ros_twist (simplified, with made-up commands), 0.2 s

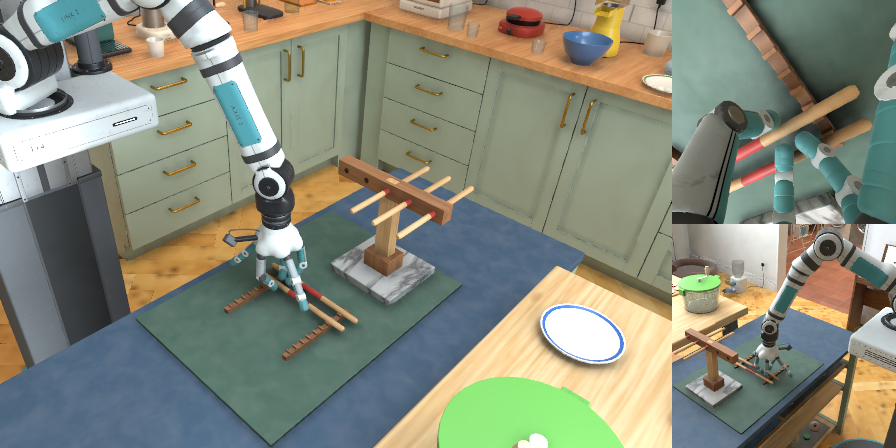R 525 247 44, 6 0 -100, 0 100 0, 22, tips 0 -19 146, 113 -37 129, 11 15 147, -11 15 146, -113 -36 129. Base. Camera 1232 -384 857, -54 62 -57, 73 68 5

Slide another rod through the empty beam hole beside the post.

twist: {linear: {x: -0.003, y: 0.003, z: -0.039}, angular: {x: 0.00, y: 0.00, z: 0.00}}
gripper: {position: 0.022}
thumb: {thumb_x: 0.000, thumb_y: 0.000, thumb_z: 0.000}
index: {index_x: 0.000, index_y: 0.000, index_z: 0.000}
middle: {middle_x: 0.000, middle_y: 0.000, middle_z: 0.000}
ring: {ring_x: 0.000, ring_y: 0.000, ring_z: 0.000}
little: {little_x: 0.000, little_y: 0.000, little_z: 0.000}
cmd_vel: {linear: {x: 0.000, y: 0.000}, angular: {z: 0.00}}
